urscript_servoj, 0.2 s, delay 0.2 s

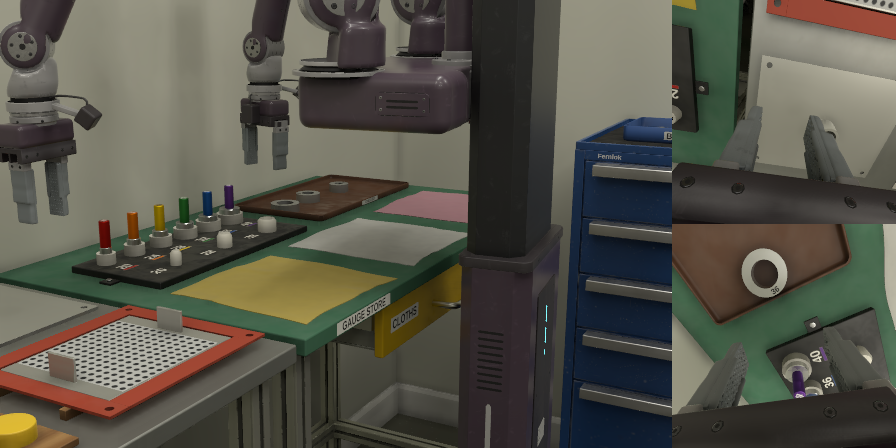R joints 6 29 43 92 3 16 -77, 409 -219 960, 1 1 -100, -93 36 -1, 78. L joints 33 39 26 88 1 28 -39, 409 411 990, -1 -1 -100, 11 99 -1, 44. Torso joints 855. Base. Camera -465 1356 1262, 40 -88 -23, -91 -41 -1
servoj([0.0970, 0.5003, 0.7523, 1.6063, 0.0447, 0.2725, -1.3471]) # right
rq_move(44) # right
servoj([0.5703, 0.6794, 0.4506, 1.5294, 0.0098, 0.4924, -0.6893]) # left
rq_move(135) # left
set_torso([0.855])
set_base([0.000, 0.000, 0.0000])

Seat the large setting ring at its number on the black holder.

servoj([0.2526, 0.5600, 0.7641, 1.5627, 0.0079, 0.2476, -1.6928]) # right
rq_move(40) # right
servoj([0.5696, 0.6804, 0.4502, 1.5282, 0.0081, 0.4929, -0.6871]) # left
